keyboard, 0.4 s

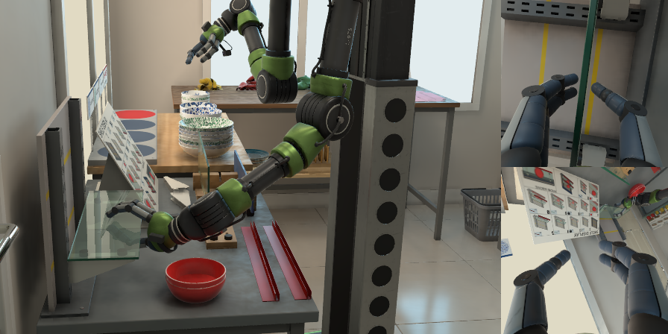R -167 229 2021, -43 54 -72, 70 -31 -64, 41, tips 0 -30 145, 12 29 147, -12 29 147. L -291 516 1343, -96 -11 28, -10 99 3, 19, tips 0 19 145, 12 -18 146, -12 -18 147. Base. Camera 591, 1 28 96, 100 -2 0

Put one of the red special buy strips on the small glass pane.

R> a9 f44 s74 i6 q11 l7 x18 thumb 0 4 -1 index 0 -3 -1 middle 0 -3 -1 L> d66 r3 w6
